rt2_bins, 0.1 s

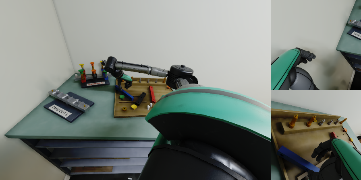R 448 -479 932, 0 0 -100, -17 -99 0, 30, tips 15 25 124, 24 69 125, 6 69 125, -10 40 66, -21 39 59. L 391 129 1192, 0 0 -100, -100 0 0, 96, tips 15 12 123, 21 -106 124, 4 -106 125, -13 -107 122, -28 -104 102. Base. Head -55 31. Camera 111 -74 1303, 41 -70 -58, -81 -57 11

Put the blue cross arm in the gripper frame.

0 128 129 124 128 128 128 176 128 128 128 128 128 128 128 128 128 128 128 128 128 128 128 128 128 128 128 128 128 0 128 128 128 128 128 128 128 128 128 128 128 128 128 128 128 128 128 128 128 128
